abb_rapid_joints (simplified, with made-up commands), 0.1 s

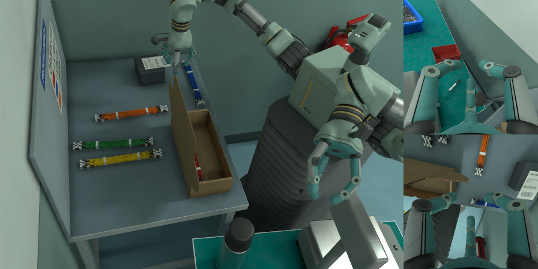R joints 144 65 -125 101 -110 122 -63, 418 -419 254, 5 2 -100, -61 -79 -4, 56, tips 0 -36 147, 30 18 146, -31 18 146. L joints 147 38 -107 108 -151 126 -3, 525 295 492, 75 49 -45, 66 -43 62, 36, tips 0 26 147, 23 -13 147, -22 -13 147. Torso joints 268. Base. Camera 969 442 1077, -41 -50 -76, -83 55 9
T_ROB_R: MoveAbsJ [143.9,65.3,-124.7,100.8,-110.0,122.0,-63.4], v10, fine, tool0;
T_ROB_R: g_MoveTo 55.7;
T_ROB_R: Set_thumb [0.0,-36.1,146.8];
T_ROB_R: Set_index [30.4,18.1,146.2];
T_ROB_R: Set_middle [-31.2,18.2,146.4];
T_ROB_L: MoveAbsJ [147.0,38.3,-106.9,107.8,-151.3,126.1,-2.8], v10, fine, tool0;
T_ROB_L: g_MoveTo 35.9;
T_ROB_L: Set_thumb [0.0,25.7,146.9];
T_ROB_L: Set_index [22.6,-13.1,146.5];
T_ROB_L: Set_middle [-22.4,-13.1,146.5];
Set_torso [268.2];
Set_base [0.0,0.0,0.0];

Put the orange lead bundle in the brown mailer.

T_ROB_R: MoveAbsJ [132.2,59.6,-124.3,82.9,-109.9,115.9,-84.2], v800, fine, tool0;
T_ROB_R: g_MoveTo 55.6;
T_ROB_R: Set_thumb [0.0,-36.4,146.7];
T_ROB_R: Set_index [30.5,17.6,146.1];
T_ROB_R: Set_middle [-30.7,18.2,146.0];
T_ROB_L: Set_thumb [0.0,25.9,147.0];
T_ROB_L: Set_index [22.8,-13.3,146.6];
T_ROB_L: Set_middle [-22.7,-13.3,146.6];
Set_base [-0.1,0.3,0.0];
